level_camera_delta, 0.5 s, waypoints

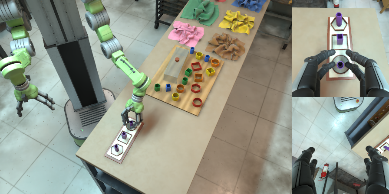R -530 964 624, 4 99 -11, 98 -1 22, 126, tips 18 -74 147, 18 74 147, -18 74 147, -18 -74 147. L -110 1172 652, -27 84 -47, -86 0 50, 25, tips 18 21 147, 18 -21 147, -18 -21 147, -18 21 146. Base. Camera 1237, -2 82 58, 100 2 0

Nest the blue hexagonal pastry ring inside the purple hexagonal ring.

R500500500 L520448519500491501503t500502500i500497500m500498500r500502500 B500500500
